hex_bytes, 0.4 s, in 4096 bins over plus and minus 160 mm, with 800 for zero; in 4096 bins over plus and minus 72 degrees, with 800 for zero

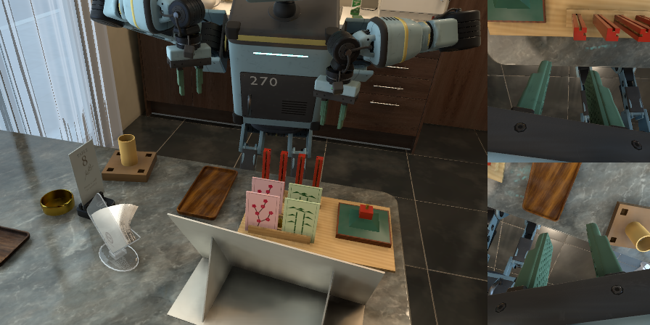R -138 431 1062, 0 100 0, -94 0 -35, 38. L 259 494 1006, 0 100 0, -90 0 44, 38. Base. Camera 783, 1 53 85, 100 -3 0

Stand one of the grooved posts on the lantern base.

800800800800800800A6B892A91AEE7FF805700A7D800800800
